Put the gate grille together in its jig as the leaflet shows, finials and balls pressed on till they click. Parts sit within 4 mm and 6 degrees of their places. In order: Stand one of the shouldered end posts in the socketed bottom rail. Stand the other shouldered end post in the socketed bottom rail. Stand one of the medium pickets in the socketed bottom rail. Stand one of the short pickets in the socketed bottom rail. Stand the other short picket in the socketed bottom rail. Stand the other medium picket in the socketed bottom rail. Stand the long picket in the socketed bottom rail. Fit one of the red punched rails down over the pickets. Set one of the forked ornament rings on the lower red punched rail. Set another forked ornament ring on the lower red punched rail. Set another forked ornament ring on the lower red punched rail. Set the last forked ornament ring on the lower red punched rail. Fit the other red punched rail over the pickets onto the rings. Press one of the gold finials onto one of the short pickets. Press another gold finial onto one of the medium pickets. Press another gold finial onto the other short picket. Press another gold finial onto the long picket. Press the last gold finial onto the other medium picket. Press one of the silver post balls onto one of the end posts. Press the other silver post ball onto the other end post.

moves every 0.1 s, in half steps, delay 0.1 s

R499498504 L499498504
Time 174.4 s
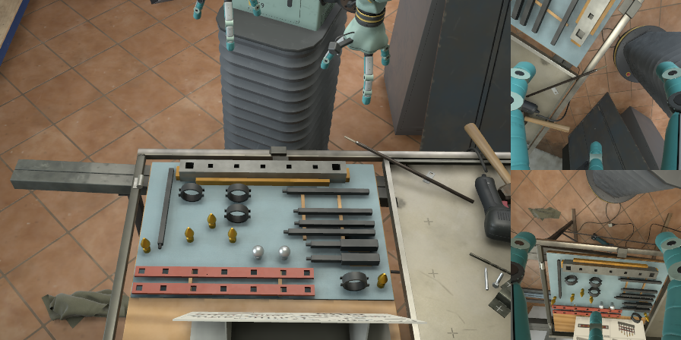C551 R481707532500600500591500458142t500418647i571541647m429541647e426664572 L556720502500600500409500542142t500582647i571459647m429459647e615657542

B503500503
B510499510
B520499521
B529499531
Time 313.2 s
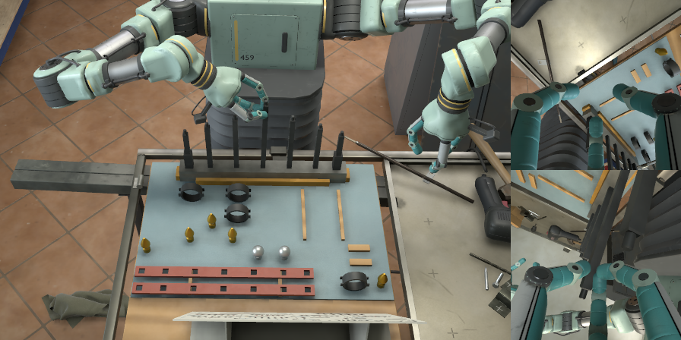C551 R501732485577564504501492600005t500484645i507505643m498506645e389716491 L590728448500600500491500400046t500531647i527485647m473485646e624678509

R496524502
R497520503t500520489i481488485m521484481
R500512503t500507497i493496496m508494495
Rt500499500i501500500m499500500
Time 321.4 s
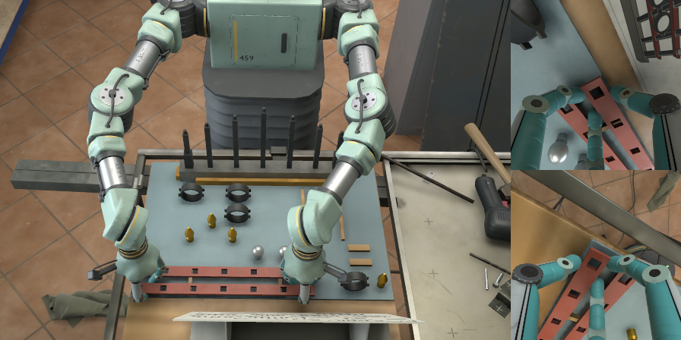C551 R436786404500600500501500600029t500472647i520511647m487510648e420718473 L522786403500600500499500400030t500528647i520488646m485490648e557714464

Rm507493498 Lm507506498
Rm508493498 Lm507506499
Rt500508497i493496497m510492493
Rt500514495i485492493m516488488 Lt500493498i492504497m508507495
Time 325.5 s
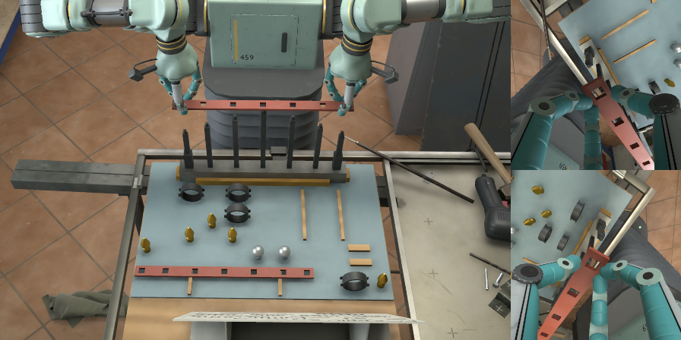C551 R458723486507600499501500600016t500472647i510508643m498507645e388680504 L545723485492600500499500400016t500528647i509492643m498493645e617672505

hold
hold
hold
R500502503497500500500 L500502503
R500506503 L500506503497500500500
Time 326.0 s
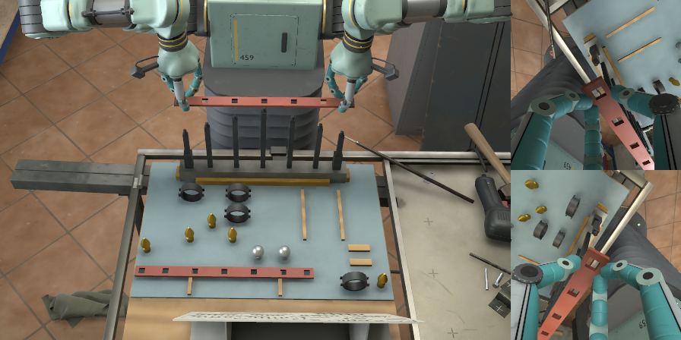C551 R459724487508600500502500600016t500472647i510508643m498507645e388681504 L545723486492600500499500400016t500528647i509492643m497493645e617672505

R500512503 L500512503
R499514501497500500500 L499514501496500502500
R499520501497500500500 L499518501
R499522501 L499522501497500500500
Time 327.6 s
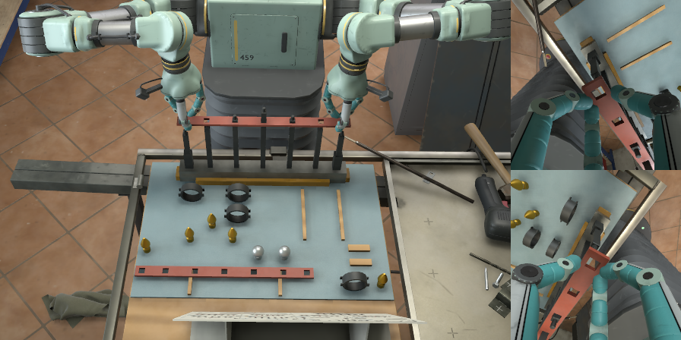C551 R459741487508600498502502600016t500472647i510508643m498507645e386691501 L545740486492600498499498400016t500528647i509492643m498493645e619680500

R500528503 L502528504e500512492
R500530503 L500530506e500512492
R500530503 L500530506e500512492
R500526503 L499528504
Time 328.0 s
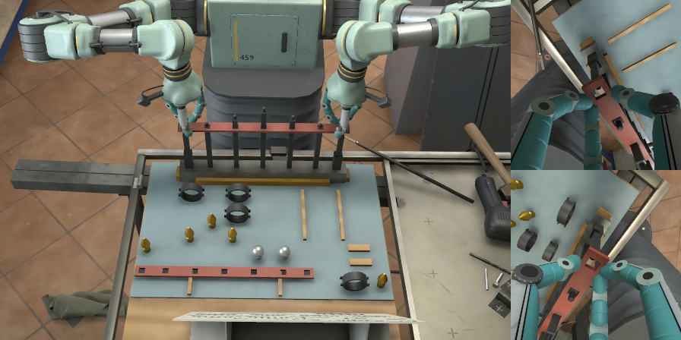C551 R459746487508600498502502600016t500472647i510508643m498507645e385694500 L545745486492600498499498400016t500528647i509492643m498493645e619682499

R500528503 L500530503
R500532503 L500532503
R500540503 L500540503
R500546503e497522494 L500546503
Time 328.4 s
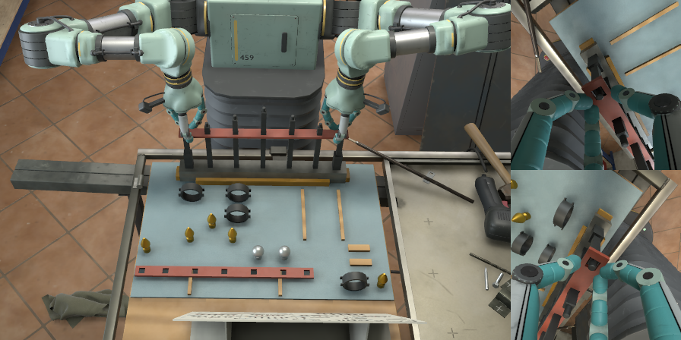C551 R459751487508600498502502600016t500472647i510508643m498507645e385697499 L545751486492600498499498400015t500528647i509492643m498493645e619685497

R500550503e498526493 L500550503
R500550503 L500550503
R500546503 L500546503
R500542503 L500540503
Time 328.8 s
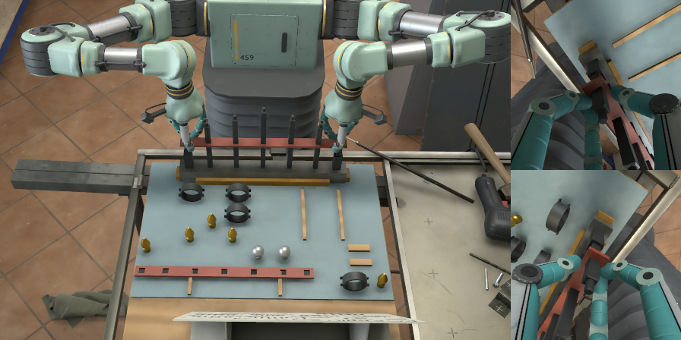C551 R459759487508600498502502600016t500472647i510508643m498507645e385701497 L545759486492600498499498400015t500528647i509492643m498493645e619690494

R500532503 L500532503
R500524503 L500522503
R499512504 L499512504
R500504503497500500500
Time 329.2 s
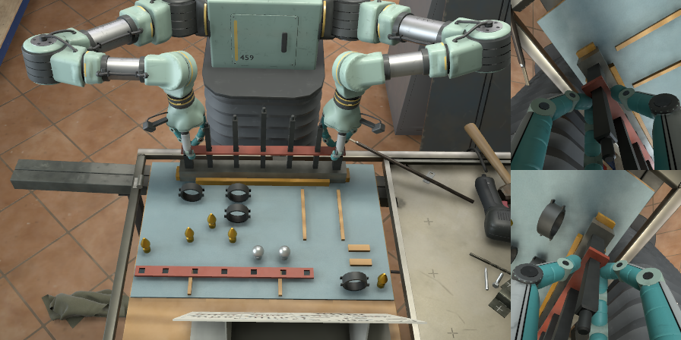C551 R459765487508600498502502600016t500472647i510508643m498507645e385704497 L545765486492600498499498400015t500528647i509492643m498493645e619693493

hold
L500498503
hold
hold
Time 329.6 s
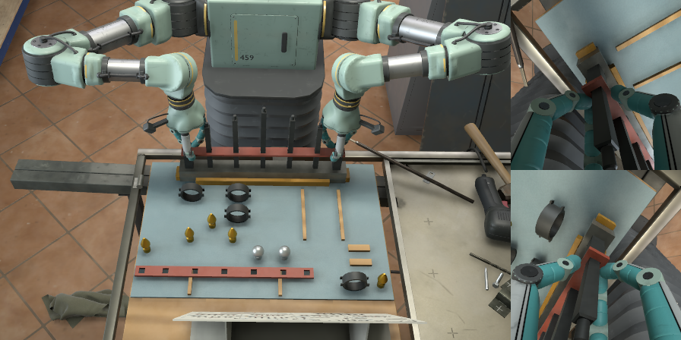C551 R459766487508600497502503600016t500472647i510508643m498507645e385704497 L545765486492600498499498400015t500528647i509492643m498493644e618693493

hold
hold
R499496501 L499496501
R497496500
hold
R499498501
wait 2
Rt500509497i496496497m507493495 L500498500t500491497i495504497m507507495
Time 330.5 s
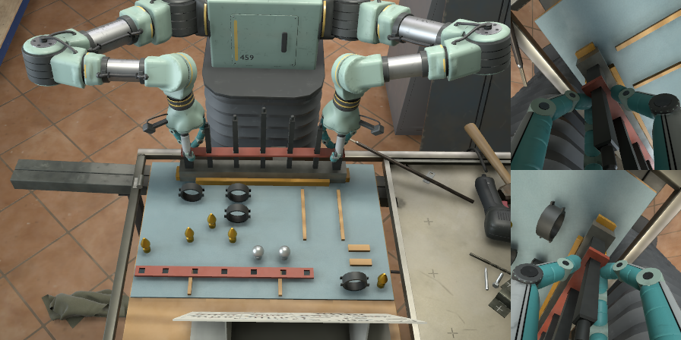C551 R458766487508600497502503600016t500472647i510508643m498507645e384705497 L545765486492600498499498400015t500528647i509492643m498493645e618693493

R500498500t500499500i499500500m501500500 Lt500501500i499500500m501500500
Rt500498500i501501500m499501500 Lt500502500i501499500m499499500
Rt500498500i502501500m497501500 Lt500503500i502499500m498499500
Rt500497500i503501500m497501500 Lt500503500i503499500m497499500
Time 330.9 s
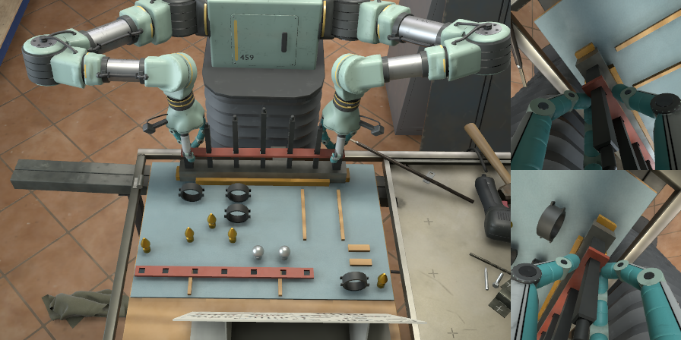C551 R458766486508600497502503600021t500470647i511509643m497509645e384705497 L545765485492600498499498400020t500531647i511491643m496491645e618693492

Rt500493499i509504501m488504500 Lt500507500i510495501m488495500
Ri514506502m476509500 Lt500505499i512495502m477492500
Rt500498500i514506503m473510500 Lt500501500i512495503m480494501
Rt500503500i509503502m484505501 Lt500497500i508497502
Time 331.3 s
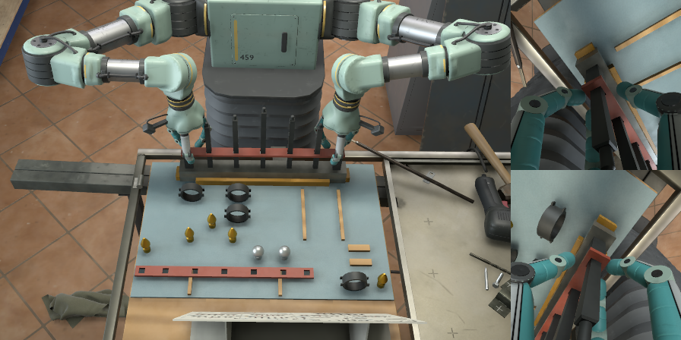C551 R458766486508600497502503600044t500463646i523514645m478516646e384705497 L545765485492600498499498400042t500536647i521486645m479485645e618693492

Rt500506500m495500501 Lt500495500i505498501
Ri501500501 Li503499501
hold
hold
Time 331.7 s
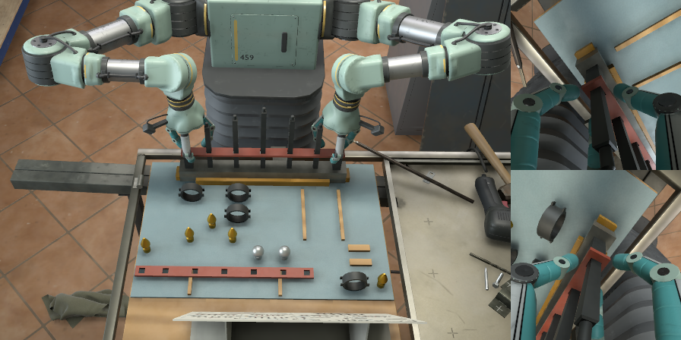C551 R458766486508600497502503600046t500469646i527515647m473516646e384705497 L545765485492600498499498400046t500531647i527484647m474484646e618693492

hold
hold
L500498500
R500498500
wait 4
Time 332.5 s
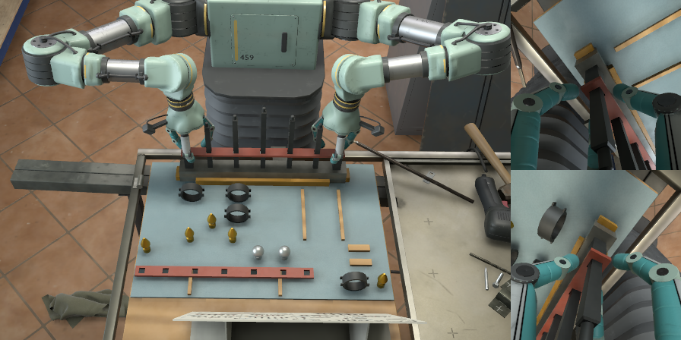C551 R458766486508600497502503600046t500469646i527515647m473516646e384705497 L545765485492600498499498400046t500531647i527484647m474484646e618693492

R497488503 L503488503
R490478505 L509476503
R475462504 L526460502
R459448503 L542448502
R445432503 L558432503
